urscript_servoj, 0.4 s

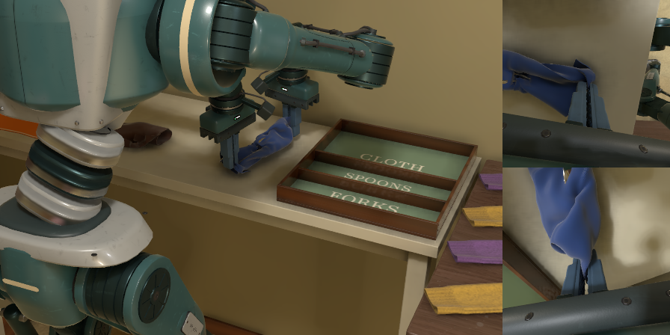R joints 68 32 -84 79 68 -78 -113, 538 -176 28, 10 -2 -100, 32 95 1, 6. L joints 66 -4 -95 89 60 -86 -14, 346 -113 28, 10 -1 -100, -94 33 -10, 3. Torso joints 376. Base. Camera -886 -650 719, 82 33 -46, 38 -93 1
servoj([1.1839, 0.5593, -1.4695, 1.3796, 1.1824, -1.3530, -1.9743]) # right
rq_move(241) # right
servoj([1.1457, -0.0676, -1.6598, 1.5460, 1.0485, -1.5066, -0.2500]) # left
rq_move(248) # left
set_torso([0.376])
set_base([0.000, 0.000, 0.0000])

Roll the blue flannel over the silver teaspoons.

servoj([1.1848, 0.5912, -1.4712, 1.4339, 1.1963, -1.3681, -1.7360]) # right
rq_move(240) # right
servoj([1.1807, 0.0450, -1.6762, 1.6519, 1.0992, -1.4916, -0.4678]) # left
rq_move(244) # left
set_base([0.000, 0.000, 0.0003])
